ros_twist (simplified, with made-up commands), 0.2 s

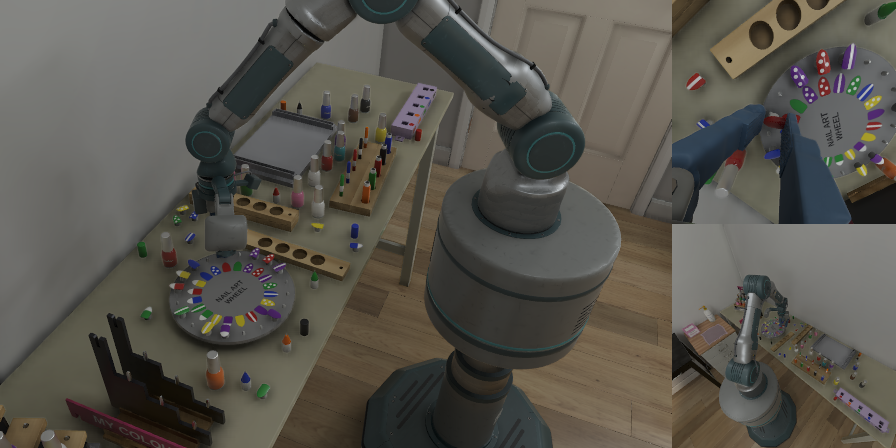R 435 406 864, -7 4 -100, -83 55 8, 25. Base. Camera -248 969 1672, 46 -61 -64, -78 -63 5

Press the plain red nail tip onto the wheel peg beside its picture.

twist: {linear: {x: 0.006, y: -0.001, z: -0.006}, angular: {x: 0.00, y: 0.00, z: -0.13}}
gripper: {position: 0.000}
cmd_vel: {linear: {x: 0.000, y: 0.000}, angular: {z: 0.00}}
